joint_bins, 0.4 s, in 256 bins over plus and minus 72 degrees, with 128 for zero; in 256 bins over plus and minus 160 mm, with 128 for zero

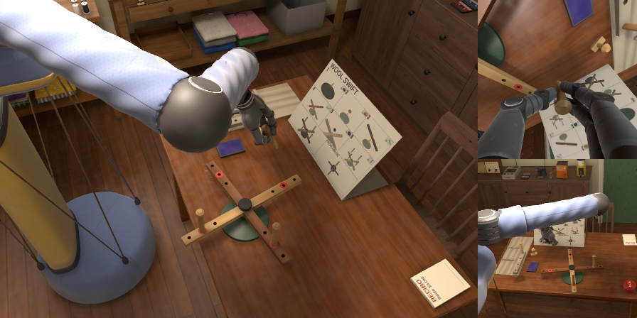R joints 82 54 -113 115 -49 -38 83, 726 -315 959, 44 -2 -90, 49 84 22, 3, tips 0 -12 176, 15 13 178, -15 13 178. Torso joints 930. Base. Camera 338 -1143 1917, 21 61 -77, 95 -32 1

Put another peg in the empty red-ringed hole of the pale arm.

133 131 128 109 116 165 117 0 128 128 128 128 128 128 128 128 128 127 128 128 128
